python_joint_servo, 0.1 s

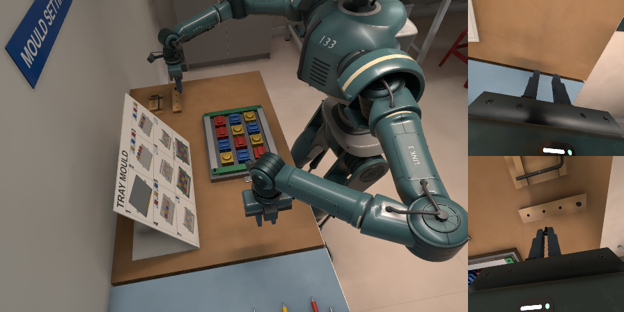R joints 74 48 -82 76 -100 84 27, 539 -327 84, 1 0 -100, 1 -100 0, 8. L joints 68 83 -79 127 -99 83 -45, 329 340 118, 0 0 -100, -100 -1 0, 26. Torso joints 429. Base. Camera 426 718 832, -5 -65 -76, -99 15 -6
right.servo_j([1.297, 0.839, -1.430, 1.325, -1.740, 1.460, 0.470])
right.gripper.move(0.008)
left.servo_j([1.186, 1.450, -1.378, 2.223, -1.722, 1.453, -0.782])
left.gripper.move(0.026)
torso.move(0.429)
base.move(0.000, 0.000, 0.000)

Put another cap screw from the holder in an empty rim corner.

right.servo_j([1.300, 0.854, -1.444, 1.525, -1.742, 1.488, 0.656])
right.gripper.move(0.000)
